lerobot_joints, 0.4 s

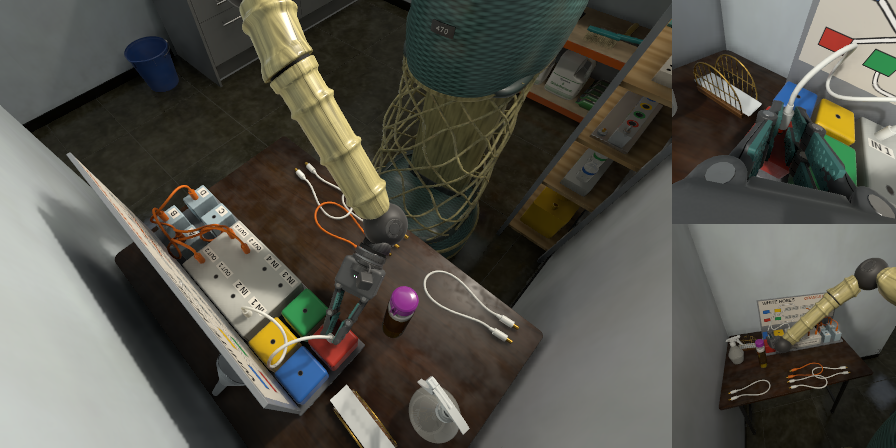R joints 104 -3 46 93 28 59 -54, 847 211 114, 86 16 -49, 18 -98 1, 15. Torso joints 661. Base. Camera 951 336 801, -36 -35 -86, -65 76 -4
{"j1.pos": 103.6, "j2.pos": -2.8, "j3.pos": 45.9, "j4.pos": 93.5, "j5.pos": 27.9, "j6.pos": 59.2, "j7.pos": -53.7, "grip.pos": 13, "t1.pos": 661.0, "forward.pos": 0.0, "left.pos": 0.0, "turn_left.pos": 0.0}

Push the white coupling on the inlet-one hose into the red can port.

{"j1.pos": 103.3, "j2.pos": -2.9, "j3.pos": 45.7, "j4.pos": 93.4, "j5.pos": 27.6, "j6.pos": 59.3, "j7.pos": -53.5, "grip.pos": 0, "t1.pos": 660.7, "forward.pos": 0.2, "left.pos": 0.0, "turn_left.pos": 0.0}
